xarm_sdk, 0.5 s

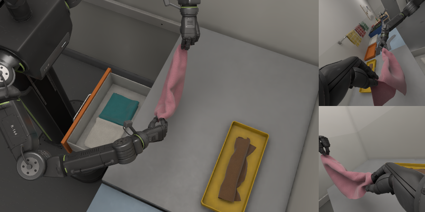R 576 -46 1067, -27 83 -48, 94 33 4, 0, tips 13 32 106, 20 40 105, 6 42 107, -9 36 47, -18 35 43. L 563 205 1186, 3 -13 -99, -47 87 -13, 0, tips 12 -32 106, 20 -40 105, 5 -42 107, -8 -36 47, -18 -35 43. Base. Camera 806 -530 2172, -20 42 -88, 91 42 -1
right.set_servo_cartesian([576.0, -46.1, 1066.9, 175.1, -61.3, 113.8])
right.set_gripper_position(0)
right.move_thumb(12.6, 32.3, 105.7)
right.move_index(20.4, 40.3, 104.9)
right.move_middle(5.7, 41.9, 106.7)
right.move_ring(-8.5, 35.9, 47.1)
right.move_little(-18.2, 34.9, 42.6)
left.set_servo_cartesian([563.0, 205.5, 1186.3, -172.7, -2.2, -151.7])
left.set_gripper_position(0)
left.move_thumb(11.5, -31.9, 105.6)
left.move_index(20.2, -40.4, 105.0)
left.move_middle(5.4, -41.5, 106.7)
left.move_ring(-8.3, -35.7, 47.1)
left.move_little(-18.2, -35.0, 42.6)
base.move(0.0, 0.0, 0.0)

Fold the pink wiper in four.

right.set_servo_cartesian([582.9, -62.2, 1127.1, 180.4, -40.4, 104.7])
right.move_thumb(13.7, 46.8, 100.2)
right.move_index(17.9, 33.9, 102.2)
right.move_middle(4.4, 34.9, 103.3)
right.move_ring(-8.6, 36.0, 46.9)
right.move_little(-17.9, 34.9, 42.6)
left.set_servo_cartesian([558.7, 225.2, 1124.7, -174.6, -13.5, -136.4])
left.set_gripper_position(1)
left.move_thumb(13.3, -46.5, 100.9)
left.move_index(18.5, -35.9, 103.2)
left.move_middle(4.8, -34.8, 103.0)
left.move_ring(-8.8, -35.2, 46.8)
left.move_little(-17.9, -35.0, 42.5)
base.move(-0.1, 0.0, 0.0)
